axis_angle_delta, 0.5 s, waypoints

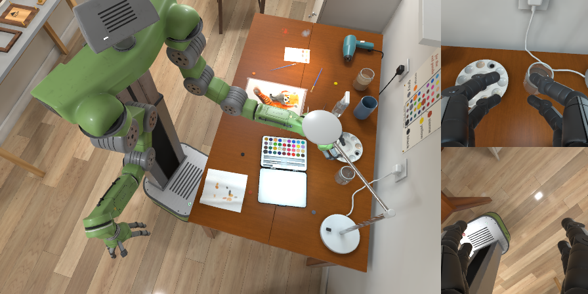R 190 -458 203, 10 -4 -99, -42 -91 -1, 126, tips 18 -74 147, 18 74 147, -18 74 147, -18 -74 147. L 747 331 164, 71 24 -66, 31 -95 0, 40, tips 18 28 146, 18 -28 147, -18 -28 147, -18 28 147. Base. Camera 591 -367 1352, -24 34 -91, 86 52 -3

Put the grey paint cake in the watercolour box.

right position: 0.0 0.0 0.0; rotation: -0.96 -0.27 0.07 0.1
left position: -0.1 0.0 0.0; rotation: -0.77 -0.53 -0.36 0.2; gripper: 4.0; thumb: 0.0 0.0 0.0; index: 0.0 0.0 0.0; middle: 0.0 0.0 0.0; ring: 0.0 0.0 0.0
base: 0.3 -5.1 -11.4
